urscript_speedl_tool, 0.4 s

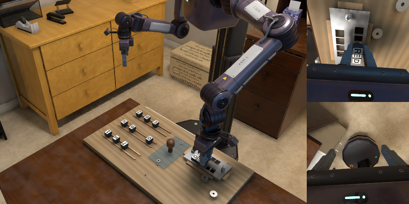R -140 764 1404, 0 100 0, -1 0 100, 110. L 196 829 760, 0 100 0, -69 0 -73, 25. Base. Camera 1656, 0 60 80, 100 -1 0

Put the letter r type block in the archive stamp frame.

speedl(in_tool([0.000, 0.000, 0.000, 0.00, 0.00, 0.00]), a=5) # right
rq_move(0) # right
speedl(in_tool([-0.002, -0.002, 0.025, 0.00, 0.00, 0.00]), a=5) # left
rq_move(211) # left
set_base([0.000, 0.000, 0.000])
